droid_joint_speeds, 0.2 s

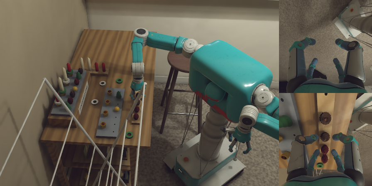R joints 75 74 -66 115 92 -87 -40, 431 -303 856, 1 0 -100, -11 99 0, 51, tips 0 -33 123, 32 0 123, 0 32 123, -33 0 123. L joints 57 91 -26 135 -68 102 -27, 306 337 964, -1 1 -100, 0 -100 -1, 70, tips 0 42 123, 41 0 123, 0 -41 123, -42 0 123. Torso joints 334. Base. Camera 1155 726 2100, -42 -58 -70, -81 58 0

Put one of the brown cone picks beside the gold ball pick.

[-0.03, -0.01, -0.01, 0.00, -0.04, 0.03, 0.00, 0.59, 0.000, 0.000, 0.000, 0.000, 0.000, 0.000, 0.000, 0.000, 0.000, 0.000, 0.000, 0.000, 0.00, 0.00, 0.00, 0.00, 0.00, 0.00, 0.00, 0.44, 0.000, 0.000, 0.000, 0.000, 0.000, 0.000, 0.000, 0.000, 0.000, 0.000, 0.000, 0.000, 0.000, 0.000, 0.000, 0.00]
